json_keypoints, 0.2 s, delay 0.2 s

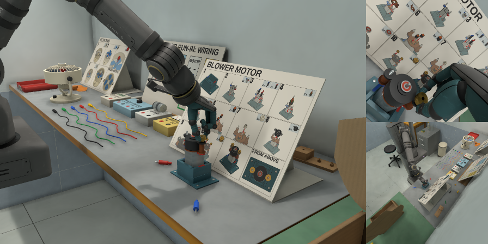R 496 -236 124, 0 0 -100, 100 -2 0, 6, tips 8 26 105, 17 52 106, 6 37 61. Base. Camera 2 -854 411, 55 78 -30, 81 -58 -1
{"arm": {"points": [496.0, -236.0, 243.8, 483.2, -235.2, 123.8, 508.7, -235.8, 123.8], "thumb": [7.7, 26.5, 104.5], "index": [17.0, 52.3, 105.6], "middle": [5.7, 37.0, 60.9]}, "base": [0.0, 0.0, 0.000]}

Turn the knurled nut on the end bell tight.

{"arm": {"points": [495.8, -236.3, 243.9, 482.2, -235.5, 123.9, 509.4, -236.2, 123.9], "thumb": [14.5, 24.0, 104.7], "index": [12.7, 55.4, 105.5]}}
